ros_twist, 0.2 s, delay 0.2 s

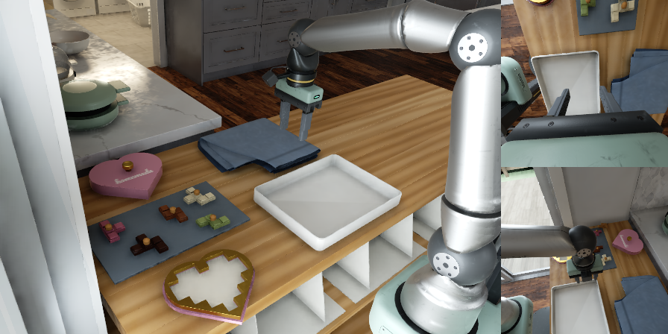R 54 -444 222, 0 0 -100, -2 -100 0, 57. Base. Camera 741 166 695, -57 -62 -54, -76 64 6

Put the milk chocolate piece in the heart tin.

twist: {linear: {x: 0.241, y: -0.109, z: -0.104}, angular: {x: -0.01, y: 0.01, z: -0.18}}
gripper: {position: 0.033}
cmd_vel: {linear: {x: 0.000, y: 0.000}, angular: {z: 0.00}}
